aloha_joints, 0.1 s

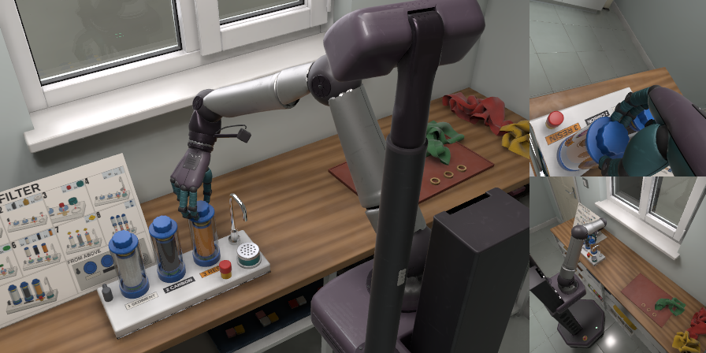R joints -10 37 15 80 28 75 -112, 474 262 1004, 0 0 -100, -58 82 0, 46, tips 15 16 124, 23 77 125, 6 77 125, -10 41 66, -21 39 59. Torso joints 666. Base. Camera -507 595 1868, 70 -37 -61, -49 -87 -4
[-0.170, 0.640, 0.270, 1.395, 0.485, 1.306, -1.958, 0.48, 0.015, 0.016, 0.124, 0.023, 0.077, 0.125, 0.006, 0.077, 0.125, -0.010, 0.041, 0.066, -0.021, 0.039, 0.059, 0.666, 0.000, 0.000, 0.000]

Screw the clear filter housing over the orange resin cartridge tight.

[-0.170, 0.641, 0.270, 1.400, 0.485, 1.301, -1.960, 0.40, 0.015, 0.020, 0.124, 0.024, 0.073, 0.125, 0.006, 0.072, 0.125, -0.010, 0.041, 0.065, -0.021, 0.039, 0.060, 0.666, 0.000, 0.000, 0.000]
